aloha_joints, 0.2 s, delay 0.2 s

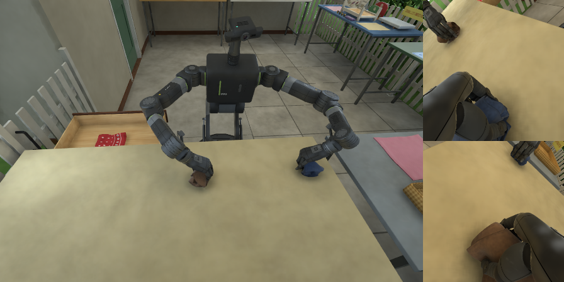R joints 95 38 -78 69 114 -77 -63, 599 -170 144, 1 0 -100, 0 100 0, 30, tips 17 29 124, 21 96 127, 4 54 128, -12 70 122, -28 71 109. L joints 91 55 -72 71 117 -89 -78, 549 322 144, 1 0 -100, 7 100 0, 12, tips 16 -25 124, 21 -52 125, 4 -52 126, -13 -49 122, -28 -90 109. Torso joints 154. Base. Camera 1121 -153 902, -69 3 -72, 3 100 2
[1.591, 0.955, -1.259, 1.231, 2.045, -1.547, -1.368, 0.12, 0.016, -0.025, 0.124, 0.021, -0.052, 0.125, 0.004, -0.052, 0.126, -0.013, -0.049, 0.122, -0.028, -0.090, 0.109, 1.661, 0.660, -1.361, 1.199, 1.996, -1.336, -1.092, 0.31, 0.017, 0.029, 0.124, 0.021, 0.096, 0.127, 0.004, 0.054, 0.128, -0.012, 0.070, 0.122, -0.028, 0.071, 0.109, 0.154, 0.000, 0.000, 0.000]

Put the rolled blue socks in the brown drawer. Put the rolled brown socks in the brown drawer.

[1.604, 0.982, -1.235, 1.274, 2.046, -1.536, -1.359, 0.00, 0.016, -0.039, 0.121, 0.020, -0.045, 0.123, 0.004, -0.049, 0.124, -0.013, -0.047, 0.121, -0.027, -0.091, 0.109, 1.683, 0.671, -1.350, 1.224, 1.989, -1.345, -1.071, 0.14, 0.016, 0.040, 0.121, 0.021, 0.096, 0.126, 0.004, 0.046, 0.123, -0.012, 0.070, 0.122, -0.027, 0.072, 0.109, 0.154, 0.000, 0.000, 0.000]
